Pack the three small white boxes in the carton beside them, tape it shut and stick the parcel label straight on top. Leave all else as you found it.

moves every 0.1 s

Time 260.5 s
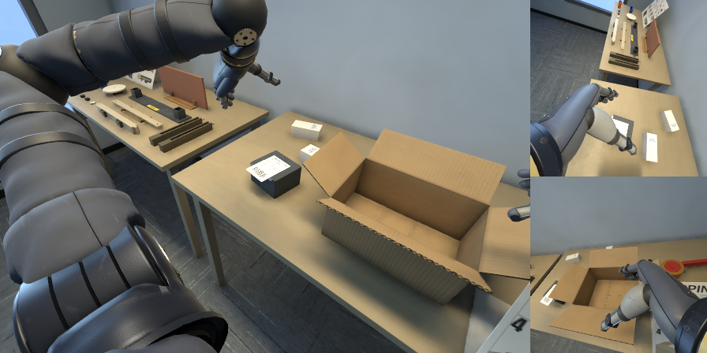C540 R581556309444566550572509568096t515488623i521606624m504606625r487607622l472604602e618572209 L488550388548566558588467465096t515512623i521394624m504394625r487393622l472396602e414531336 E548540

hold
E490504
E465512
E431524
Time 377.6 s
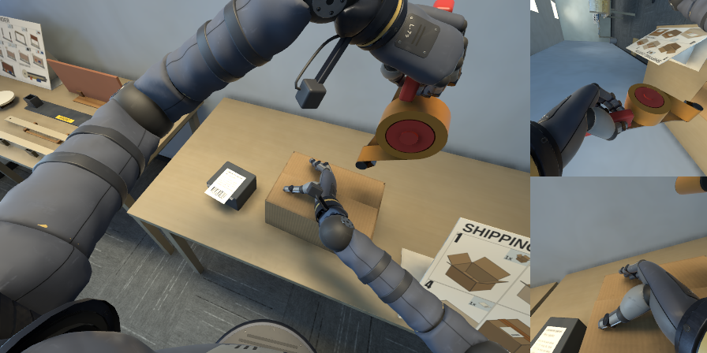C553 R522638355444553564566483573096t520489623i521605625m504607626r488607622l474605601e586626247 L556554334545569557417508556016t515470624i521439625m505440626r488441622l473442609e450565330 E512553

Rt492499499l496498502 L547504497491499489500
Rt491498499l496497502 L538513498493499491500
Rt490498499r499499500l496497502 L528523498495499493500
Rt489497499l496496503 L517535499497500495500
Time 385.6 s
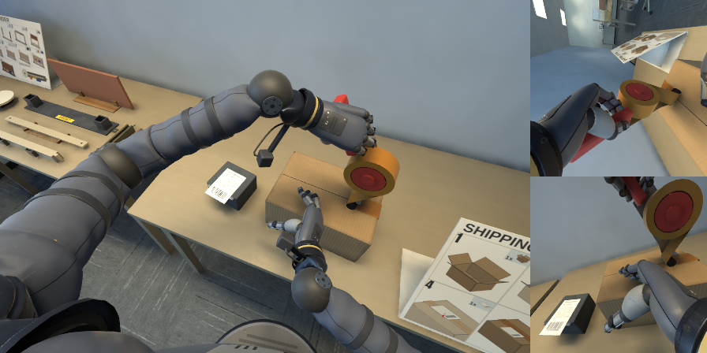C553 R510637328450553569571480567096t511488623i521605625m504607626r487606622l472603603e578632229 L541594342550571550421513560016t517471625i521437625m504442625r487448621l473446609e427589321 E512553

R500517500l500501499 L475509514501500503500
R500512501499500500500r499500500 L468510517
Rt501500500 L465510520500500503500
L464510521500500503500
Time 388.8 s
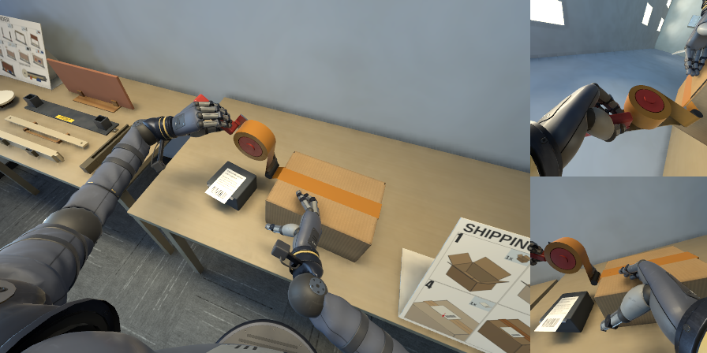C553 R510639328452553570570475566096t515488623i521605625m504607625r487607621l473605602e578633228 L470614378588535533455582535016t509473624i516443624m504442626r487443622l471443609e407609298 E512553

Rl491501498 L501500501499500499500
Rl491501498 L501500501
Rl492501498 Lt510458482l500502500
Rr495495502l492501498
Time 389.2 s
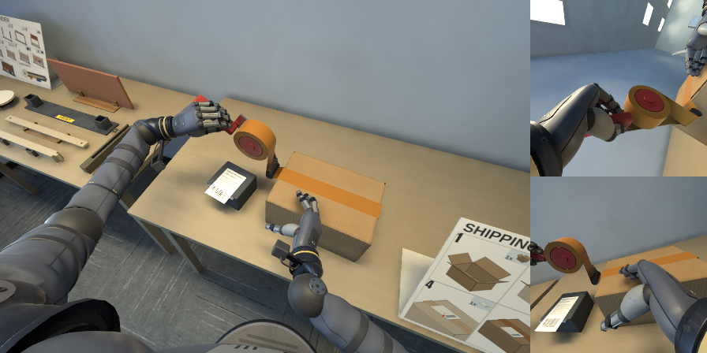C553 R510639328452553570570475566096t515488623i521605625m504607625r487608621l473606601e578633228 L470614378588535533455582535016t510473624i517443624m504442626r487443622l471444609e407609298 E512553

Rl492501498
Rl493502498 Lt511458481l500501500
Rl493502498
Rr495494501l493502498
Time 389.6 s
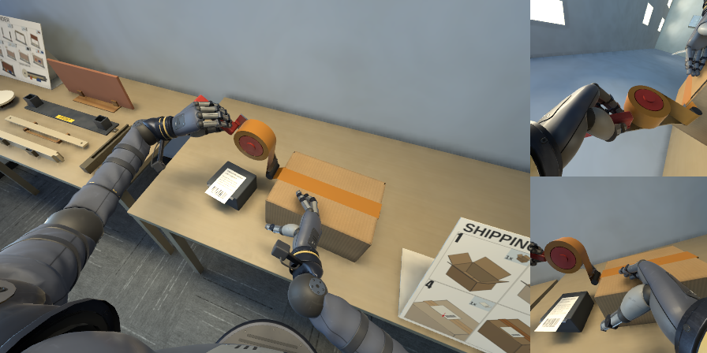C553 R510639328452552571571475566096t515488623i521605625m504607625r488608622l473606601e578633228 L470614378588535533455582535016t511473624i517442625m504441626r487444622l470444610e407609298 E512553

Rl493502498
Rl493502498
Rl493502498 Li503523489r501510495
Rl493502498
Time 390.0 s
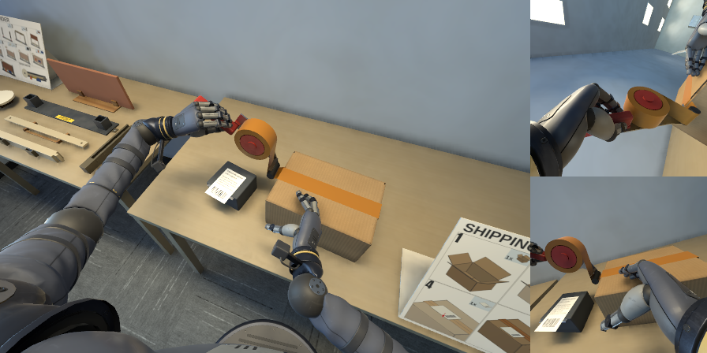C553 R510639328452552570571475566096t515488623i521605625m504607625r488608621l474606601e578633228 L470614378588535533455582535016t512472624i518441625m504441626r487444622l471444610e407609298 E512553

Rr494493502l493502497 Lt509460482i501522490l501500499
Li498519492l501501499
Rl493501498 Li495516493l502502499
Li493514494m500503499l503504499
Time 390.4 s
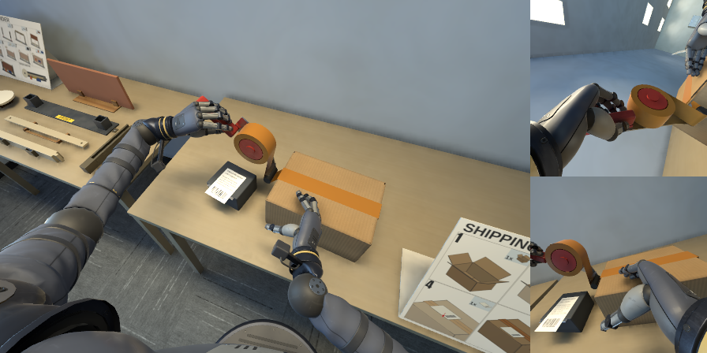C553 R510639328452552571571475566096t515488623i521605625m504607625r488608621l472608598e578633228 L470614378588535533455582535016t517472624i524441626m504441626r487443622l471443609e407609298 E512553

Rr494492502l494500501 Li496519492m500504499l503504499
Rr494492503 Li496522490m500505498r502511495
Rl494499502 Lt502462483i496524490
hold
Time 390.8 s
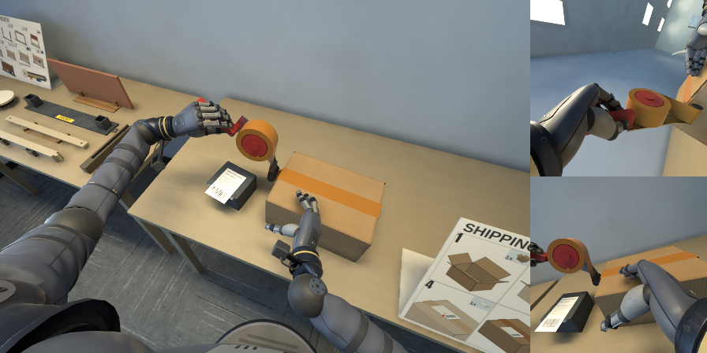C553 R510639328452552571571475566096t515488623i521605625m504607625r488608621l472608599e578633228 L470614378588535533455582535015t519470624i518438626m504441626r487445621l473446609e407609298 E512553

Rl494498502 Lt500463484i502527488l501501500
Rr494492502
Rl494497501 Lt499463483i500525488
Rl494497502
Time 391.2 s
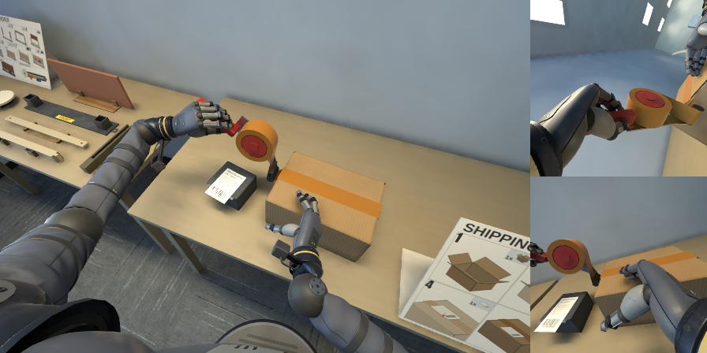C553 R510639328452552571571475566096t515488623i521605625m504607625r488607622l473607600e578633228 L470614378588535533455582535016t518471624i520439626m504441626r487445622l473445609e407609298 E512553

Rr493492502l494497502
Rl494497502
Rl494496502
Lt498462483i501525489l501500499
hold
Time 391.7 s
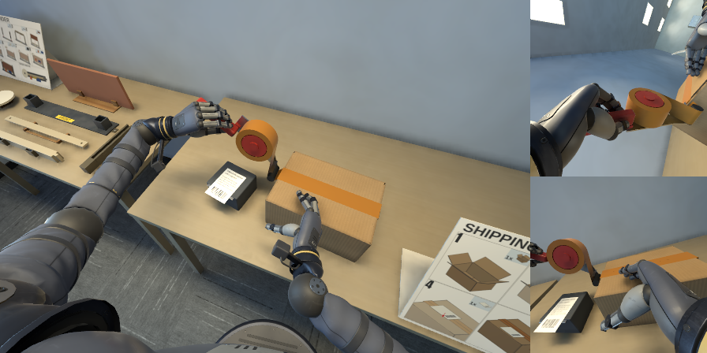C553 R510639328452552571571475566096t515488623i521605625m504607625r488606622l472606600e578633228 L469614378588535533455582535016t518471624i520439626m504441626r487445622l473445609e407609298 E512553

Rl495495503
Rl495494503 Li498521491l501503499
Rl495493504
Rl495492505 Lt499460482i496518492r501511494l501503499
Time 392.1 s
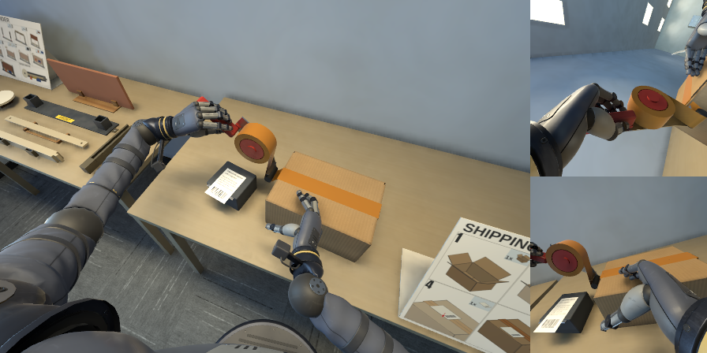C553 R510639328452552571571475566096t515488623i521605625m504607625r488606622l473605601e578633228 L469614378588535533455582535016t516473625i525442625m504442626r488443622l473443609e407609298 E512553

Rr493494501l495491505 Li495516493m500503499
Rl495489505
R500510501l495489505 Li498519491
Rr493495501l495492504
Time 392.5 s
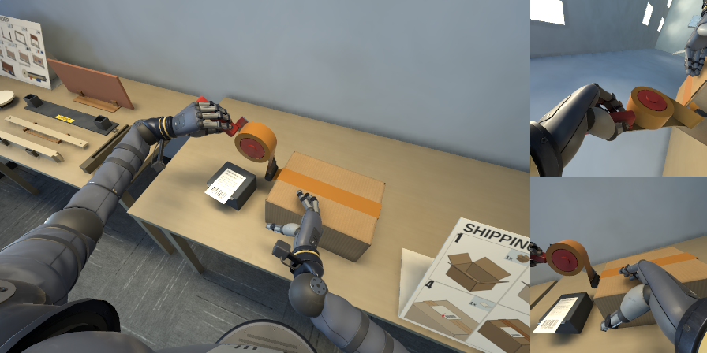C553 R510639328453552571571474566096t515488623i521605625m504607625r488605622l473604602e578633228 L469614378588535533455582535016t515473625i521441625m504442626r487444621l473443609e407609298 E512553

Rr493496501l495487506
Rl495491504 Li501521490m501504498l502502499
Rr492497501l496487506 L503500500498502495500
Rl496491504 L507499499496504490500e519507505
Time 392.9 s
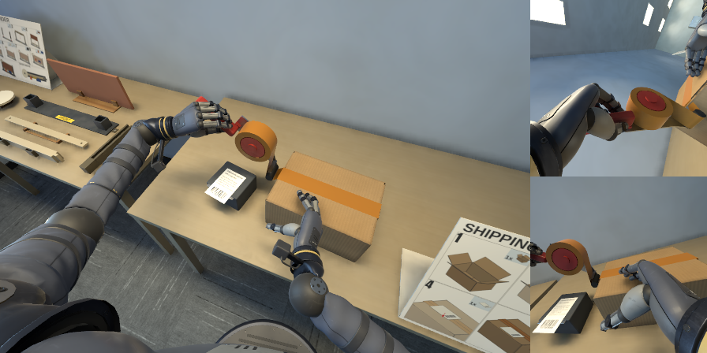C553 R510639328453553571570474566096t515488623i521605625m504607625r488605622l474603602e578633228 L470614378589533531457583535016t514473625i519442625m504442626r486444621l472443609e408609299 E512553

Rr492498501l496488506 L508500500495504486500e524509504
Rl496491504 L507502502494502486500e524509503
Rl496490504 L504502502495500490500e516507501
Rr492499500l496489504 Li501517492m500503499l501503499e508504500
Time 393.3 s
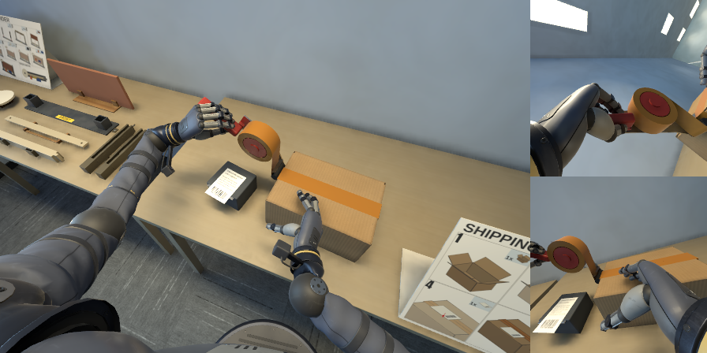C553 R510639328453553571571474566096t515488623i521605625m504607625r488605622l474603602e578633228 L472614378594521527471591530017t511476625i519445624m504443625r486443622l472440609e416612300 E512553

Rl496491504 Li501515493m500501499
Rr492499500l496489505 Lt506456482l501504499
Rr492500500l496492504
Rl496488505 Li501514494
Rl497491504 L503500500498501496500t507456482l501505499
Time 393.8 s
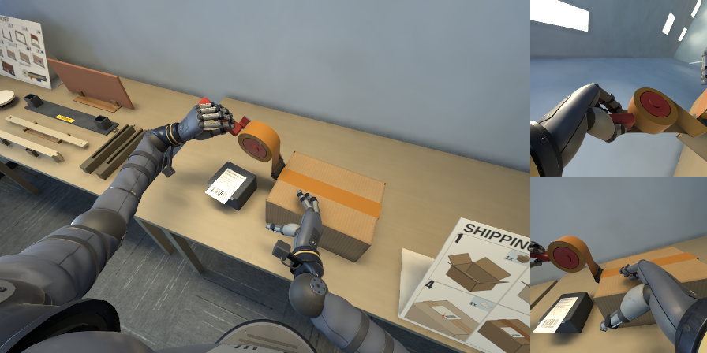C553 R510639328453553571570474566096t515488623i521605625m504607625r487606622l474603602e578633228 L472614378594520527471591530017t511475625i520445624m504442625r486442622l472440609e416613300 E512553

L503501500497501494500m499502500
Rr492500500l497488505 L504501500497501493500i499512494e511505500
Rl496491504 L504500500t508455481i499511495m500501500e510505500
L505499500498501496500t509455481e507503500
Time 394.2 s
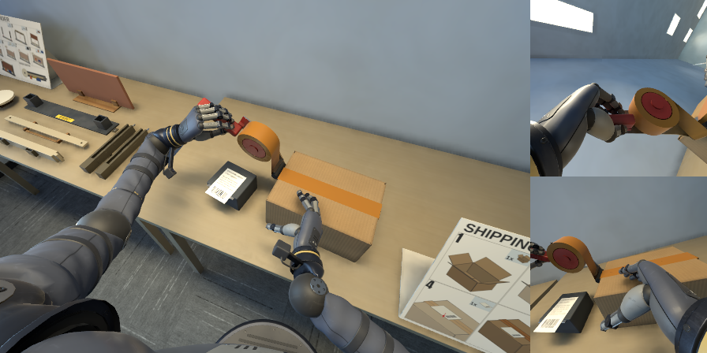C553 R510639328453553571570474566096t515488623i521605625m504607625r487606621l475602602e578633228 L472614378595517527475592529017t510477625i520447623m503443625r486442622l472440610e418613300 E512553

Rr492500501l496491504 L505499499l501506499e505501500
Le505501500
Rl496489505 Lt510454481
Rr492500500l496491504 Li500510496l501507498
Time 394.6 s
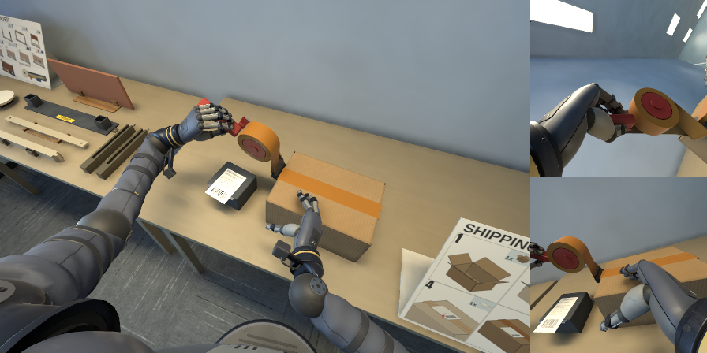C553 R510639328453552571571475566096t515488623i521605625m504607625r487607622l475602603e578633228 L472614378595517527475592529017t510477625i521447624m504443625r486443622l471440610e418613300 E512553

Lt511454481
Rl496491504
L505505499i499509496
L505513499t511454480
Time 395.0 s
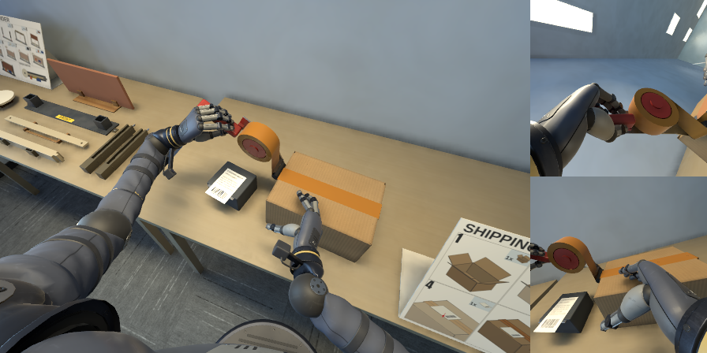C553 R510639328453553571570475566096t515488623i521605625m504607625r487607622l475602603e578633228 L472615378595517527475592529017t511477625i521446624m504443625r487443621l471441610e419613300 E512553

L505518500497501495500r503512494
L505519500
L505519499t511454480
L506518498t511454480r501511494
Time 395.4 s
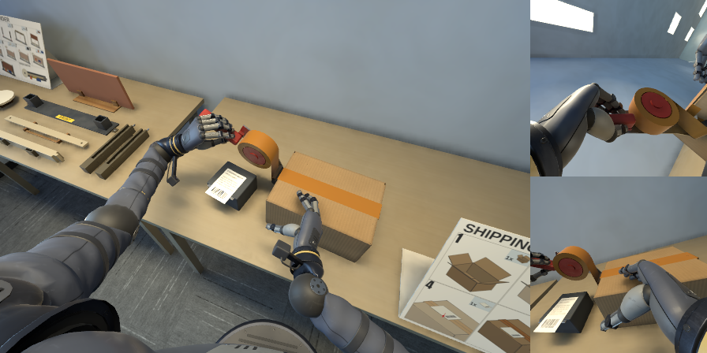C553 R510639328453553571570475566096t515488623i521605625m504607625r487607622l475602603e578633228 L471623378595516528476593528017t512477625i521446624m504443625r489443621l472441610e422613302 E512553

L505508499499502499500r500510494
L503496499501502504500t512454480m499500500
Rr492500499 L501486499503502507500
L499482499504501509500i499512495
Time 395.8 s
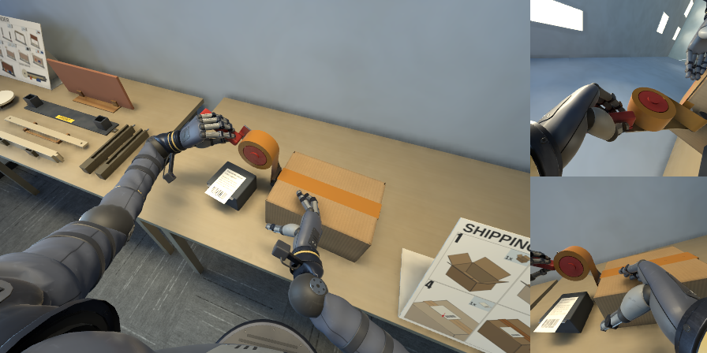C553 R510639328452552571570475566096t515488623i521605625m504607625r487607621l475602603e578633228 L471621378593525528466588533016t517473625i522441625m503441626r488443620l472443609e419612302 E512553

L498480499505501510500i498516493
L497480499505500510500t505460482i498519492m501503499
L498486500503500507500t502462482i498523490m501505498l501502500
Rr493499501 Lt500464483i499525489r501508496e492496500
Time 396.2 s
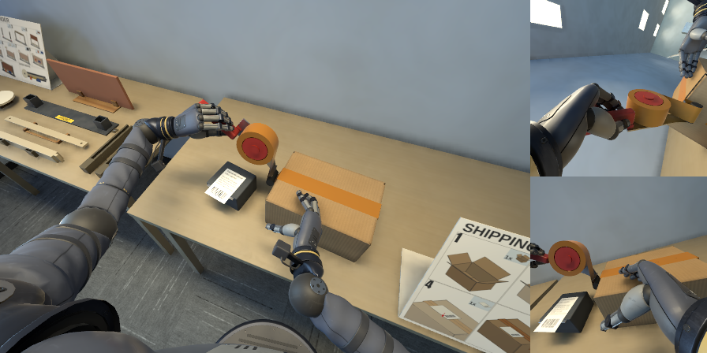C553 R510639328452552570570475567096t515488623i521605625m504607625r487607621l476602602e578633228 L470615378589536529455580538015t521469624i518437626m503441626r488445620l473446609e412611300 E512553

Rr493499501 L500499502500500499500
Lt499464483i503527488
hold
Rr493499501 Lt498464483l499500500
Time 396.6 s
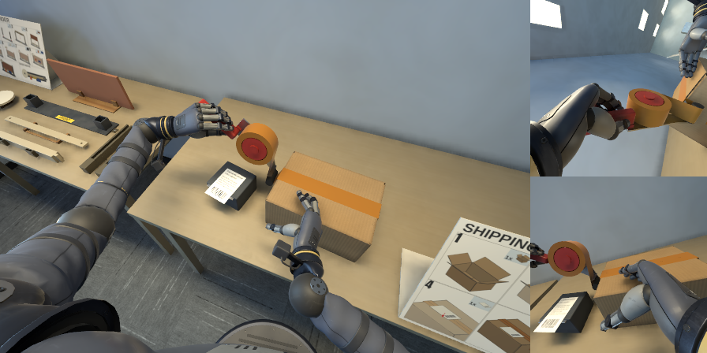C553 R510639328452552570570475566096t515488623i521605625m504607625r487607621l476602603e578633228 L470615378589536529455580539015t520470624i521438626m503441626r488445620l473445609e411610300 E512553

Lt497463483i500525489
Li499523490l500501499
Rl495491504 Lt497463483i501525490
L500500501t497463483i503526489l501501500
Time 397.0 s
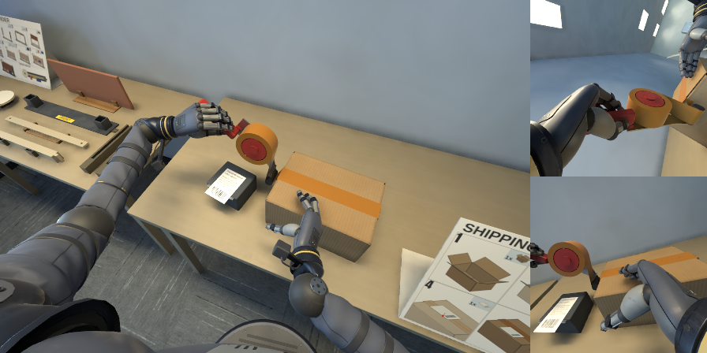C553 R510639328452552571570475566096t515488623i521605625m504607625r487607622l476601603e578633228 L470615378589536529455580539015t519470624i520439626m503441626r488444620l473445609e411610300 E512553

Rl495489505 Li500524490r501508496
Rl495491504 Li499522490r501508496
hold
hold
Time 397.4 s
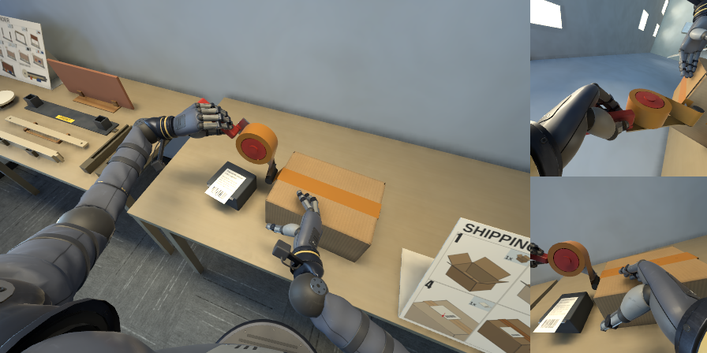C553 R510639328452552571570475566096t515488623i521605625m504607625r487607622l476601603e578633228 L470615378589536529455580539015t517471625i516440625m503441626r487444620l472445609e411610300 E512553

Lt497462482i504525489r501507497
hold
L500499501
R500509501l494491504e501503501 Lt497461482i502523490e499503500
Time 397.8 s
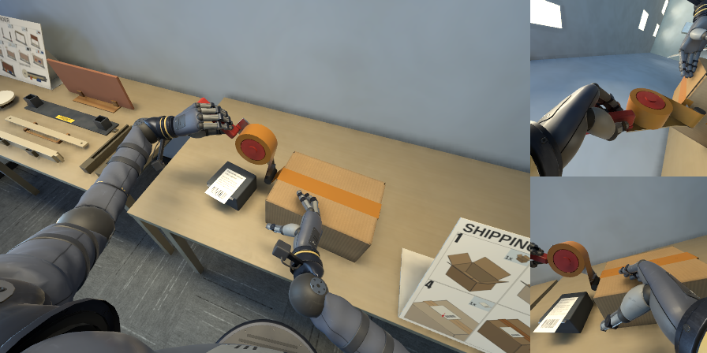C553 R510639328452552571570475566096t515488623i521605625m504607625r487607622l476601603e578632228 L470615378589536529455580539016t516471625i518440625m503441626r487444620l472444609e411610300 E512553

Rr493498500e501507502 Le498506500
Re501511502 Li499519492e497510500
Rr493499500e500514503 Lt500457481i493505498m500502499l501505498e497512500
Re499517503 Le496514500
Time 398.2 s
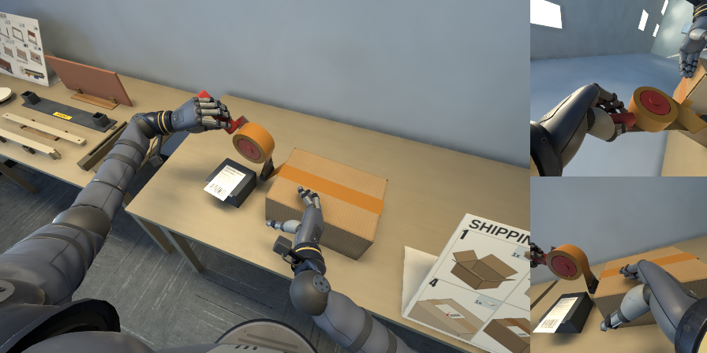C553 R510634328452552571570475566096t515488623i521605625m504607625r487607621l476601603e578632230 L470610378589536529455580539017t513474625i523443625m503442626r487442620l472442610e410609300 E512553

Re499519504 Lt503456481i496509496l501506498e496515500
Re498520505 L500499501t501459482i498517493m501504498l502505498e496517501
Re498521505 Lt500461482i498520492m501505498e496517501
Rl494491504e497521505 Le496517502
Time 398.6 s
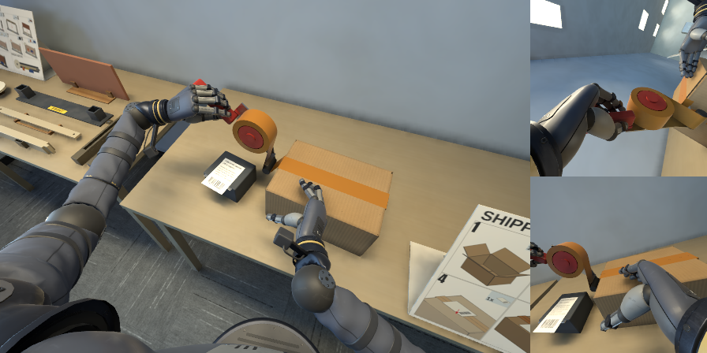C553 R510626328452552571570475566096t515488623i521605625m504607625r487607621l476601603e578631232 L470601378589536529455580539016t514472625i523440626m504441626r487442620l472442609e408607300 E512553

Re497521506 Li497518492l503504499e496516502
Re496520506 Lm500505498e497515502
Rl493491504e496518505 Li498519492e498514502
Rl494491504e496516504 Le498512502
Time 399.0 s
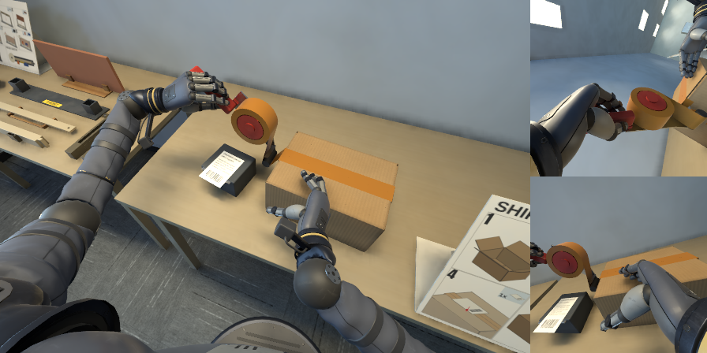C553 R510618328452552571570475566096t515488623i521605625m504607625r487607621l476601603e576632235 L470593378589536529455580539016t514472625i522440626m503441626r487442620l472442609e406605301 E512553

Re497513503 Le499510502
R499510501l493491504e498510502 L500501501e499507501
Rl494491504e498506500 Le500505501
hold
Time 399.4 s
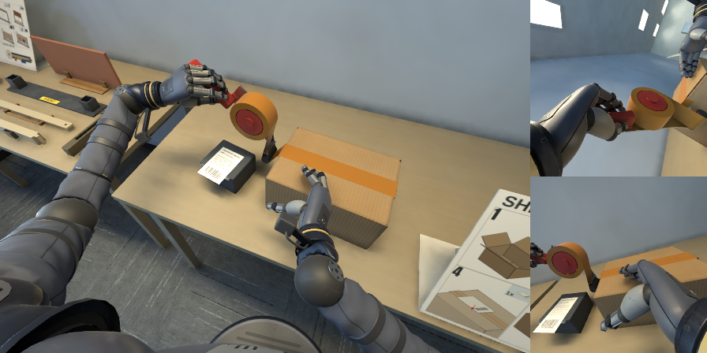C553 R510614328452552571570475566096t515488623i521605625m504607625r487607621l476601603e575633237 L470590378589536529455580539016t514472625i523441626m503441626r487442620l472442610e405605301 E512553

Rr494499501
hold
Rl493491504
Rl494491504
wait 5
Rl495491504
hold
Rr494499500l494491504
hold
Rl495491504 Lt501460482r502508497l503505498
hold
hold
Rl493491504 L499504502499501495500
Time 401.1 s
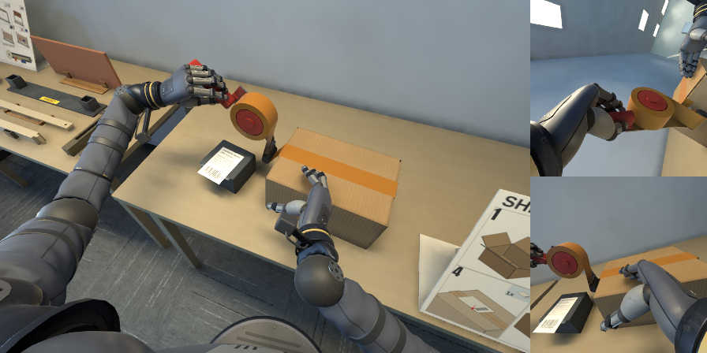C553 R510614328452552571571475566096t515488623i521605625m504607625r488607621l476601603e575633237 L470590378589536529455580539016t515472625i523441626m503441626r488442621l473442609e405605301 E512553

Rl494491504 L496508503498502489500
L495511503498503485500
L495512503498503484500
L498510503497502485500i497520492m501506498r501507497l503504498
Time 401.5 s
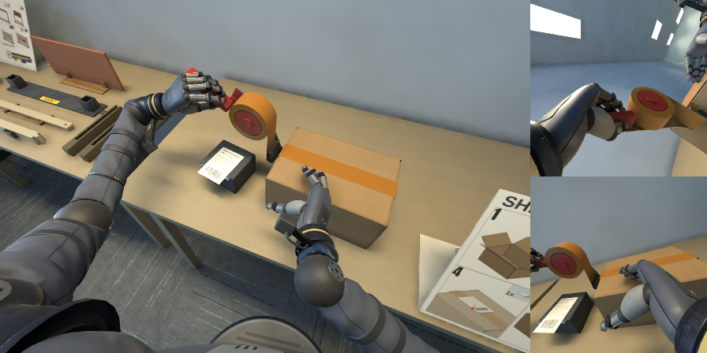C553 R510614328452552571571475566096t515488623i521605625m504607625r488607621l476601603e575633237 L468593378595519525472588538016t514472625i523441626m503441626r488442621l473442609e412608302 E512553

L501507503495502486500e522509502
Rl493491504 L504504503494501486500e523510501
Rl494491504 L506503502494501487500t502460482i499519491l503503499e522510499
L506502501495500490500t505458481i499516492m500504498r500507497e516508498
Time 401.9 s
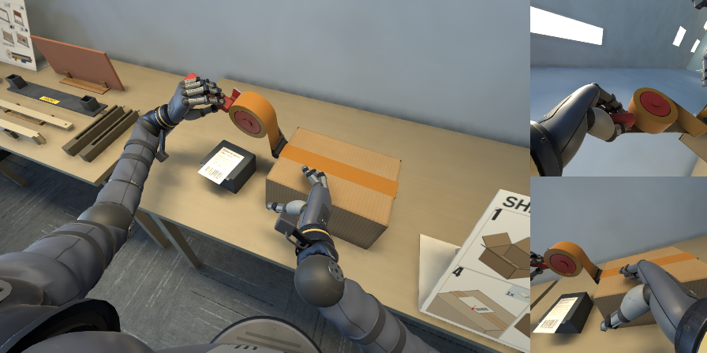C553 R510614328453552571571475566096t515488623i521605625m504607625r487607621l476601603e575633237 L468595379597503524489594533016t510476625i522446624m504443626r489442621l473440609e420612302 E512553

Lt507456481i498512494m500502498l503504498e509505498
Rl494490505 Lt509455481i498509496m500501499r500507497l502505498
Rr494498501l494491504 Lt511455481
Ll501504499
Rl494490505 Lt512455481
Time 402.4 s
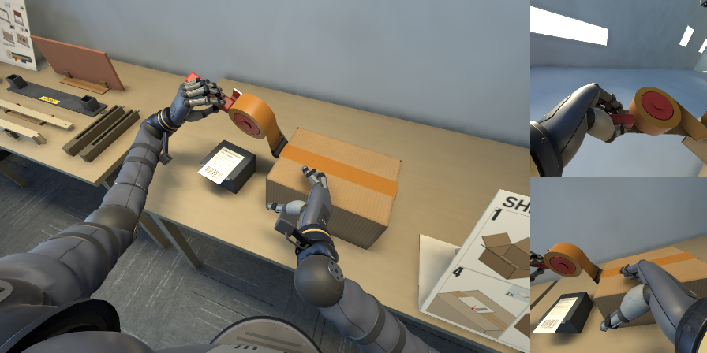C553 R510614328453552571571475566096t515488623i521605625m504607625r487607622l476601603e575633237 L468595379597500525492595531016t509476625i521446624m504442625r488440621l473437609e422613302 E512553

Rl493490504 Lt512455481l501505499
Rl494490504 Lt513455481
Rl493489505
Rl494491504 Lt514455480l500505499
Rl493491504
Rl494488505 Lt515455480l500506499
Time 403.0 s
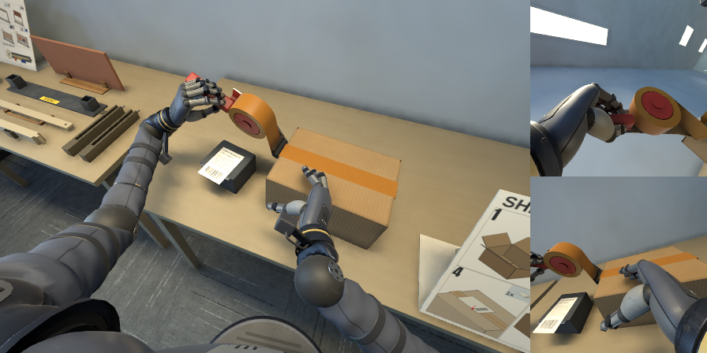C553 R510614328453552571571475566096t515488623i521605625m504607625r487607622l476601603e575633237 L468595379597500525491594532017t510476625i521446624m504442625r488441621l472437609e422613302 E512553

Rl494489505
hold
Rl494489505 Lt515455480l501506499
Rl494488505
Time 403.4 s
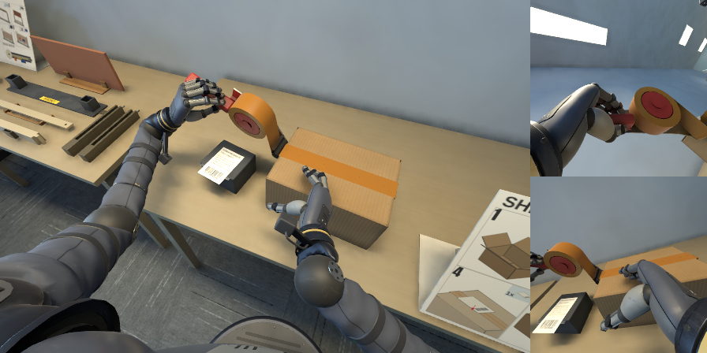C553 R510614328453553571571475566096t515488623i521605625m504607625r488607622l476601604e575633237 L468595380597501525491594532017t510476625i521446624m504442625r488441621l472438609e422613302 E512553

L505499498495501499500t516454480e504507494
L505498496491499500500l500507498e503513486
L505498495489498501500e500515482
Rr494499500 L505498494488497502500t516454479e496514481
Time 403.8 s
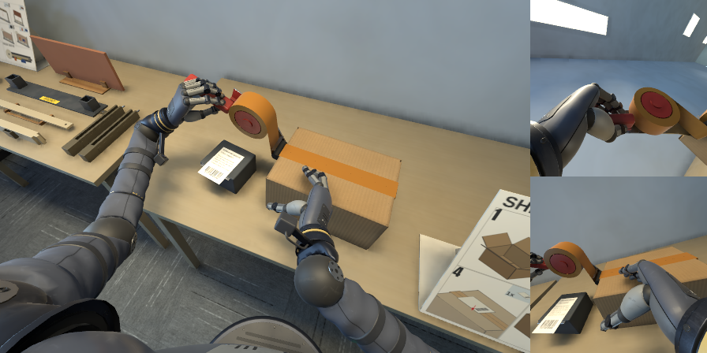C553 R511614328453553571571474566096t515488623i521605625m504607625r488607622l476600604e575633237 L468595379595508529485596522017t511476625i522446624m504442625r488441621l472439609e421616297 E512553

L505499495488497502500t517454479e494512481
L505498495488498501500
L505500495489498500500
L506503495491499500500t517454479
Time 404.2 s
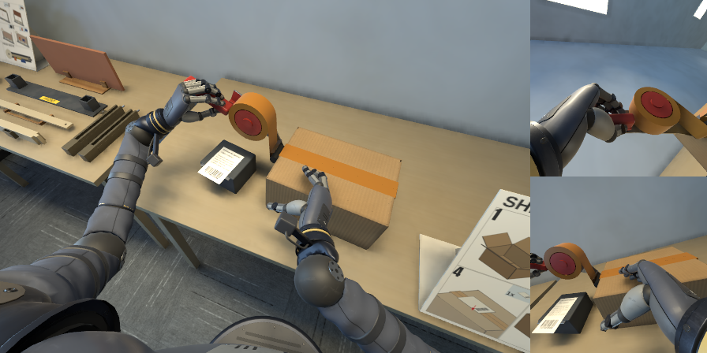C553 R511614328453553571571475566096t515488623i521605625m504607625r487607622l476600604e576633237 L468595377592519533478597508017t511476625i522446624m504442625r488441621l472439609e416619290 E512553

L506507496493500498500
L506510497
L506509498497501496500t518454479
Lt518454478
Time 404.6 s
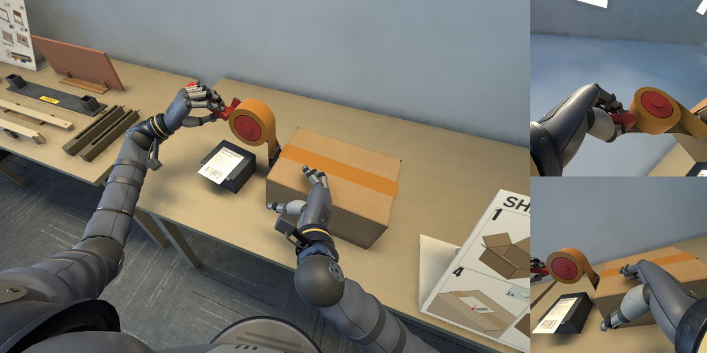C553 R511614328453553571571475566096t515488623i521605625m504607625r487607621l476600604e576633237 L468599377592521533476597505017t512476625i522446624m504442625r488441621l472439609e416620288 E512553

hold
Lt518454478
Lt519454478i498510496
hold
Li499510496
hold
Li500510496
Rl495488505
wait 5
L507501498
L507506499499501495500
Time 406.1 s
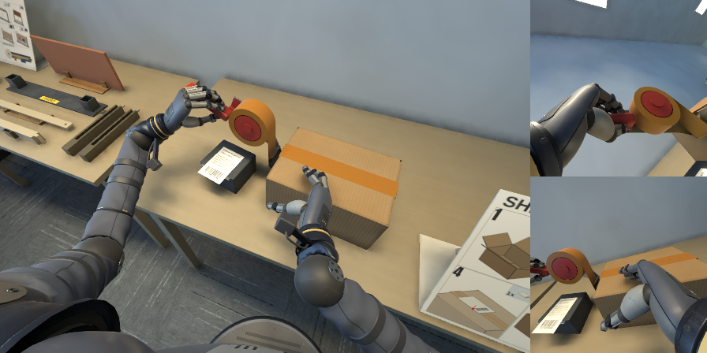C553 R511614328453553571571475566096t515488623i521605625m504607625r488607621l476600604e576633237 L468599377592521533476597506017t512475625i521445624m504442625r488441621l472439609e416620288 E512553

L507511499501502494500
L507513500501502494500t518454478
L507513500501502494500
L508509499i499510496
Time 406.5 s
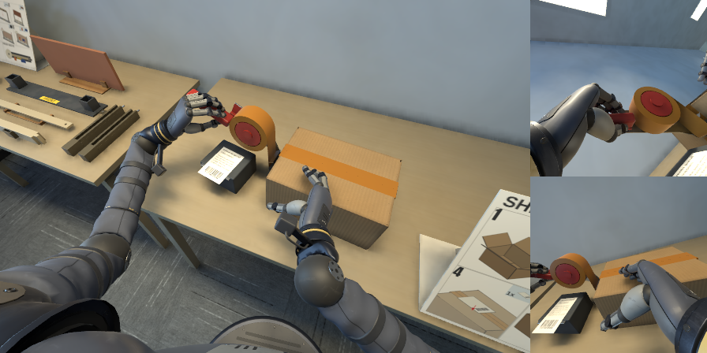C553 R511614328453553571571475566096t515488623i521605625m504607625r488607621l476600604e576633237 L467604377593516532479597511017t513475625i521445624m504442625r488441621l472439609e418620290 E512553

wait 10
Li500509496
hold
hold
hold
R499496500 L497496504
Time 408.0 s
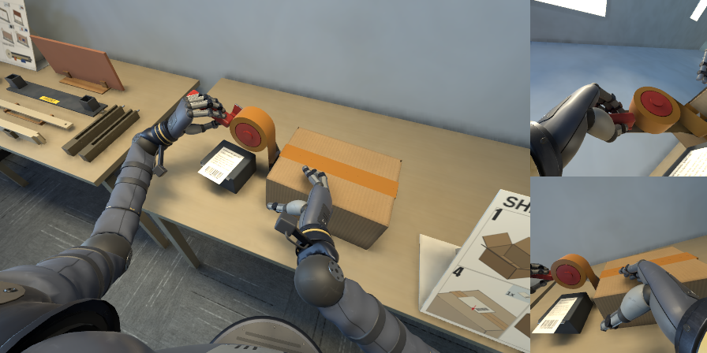C553 R511614328453553571571475566096t515488623i521605625m504607625r487607621l476600604e576633237 L467605377593517532479597511017t513475625i521445624m504442625r488441621l472439609e419620290 E512553

R499483501 L488490508
R499472502r496499501e489499517 L485477509i499512495
R500467503r503501500l499502499e489497523 L489466505t508461481i498523491m500506498l499503500
R501466511500499502500r505501500l501511496e488495529 L492457503t500468484i498531488m500507497r500503499l500502500
